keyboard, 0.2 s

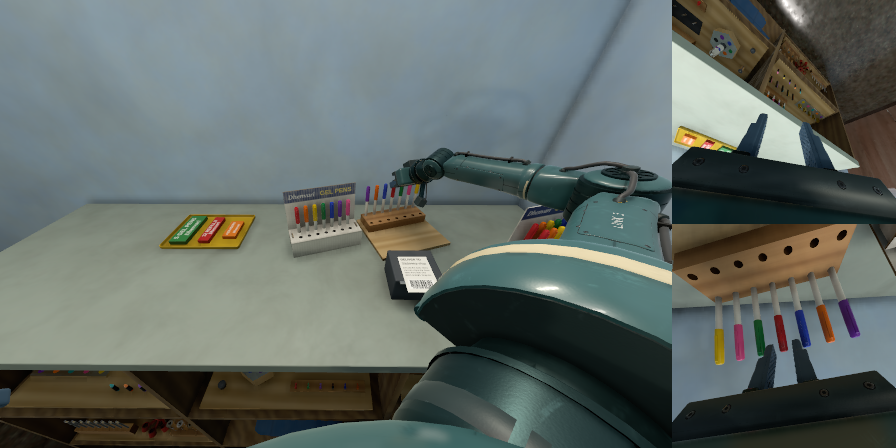R 208 332 699, -24 62 75, -95 0 -30, 24. L -468 356 90, -21 90 37, -86 0 -50, 46. Base. Head -40 36. Camera 495, 0 58 81, 100 0 0

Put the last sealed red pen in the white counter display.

R> a4 f9 w11
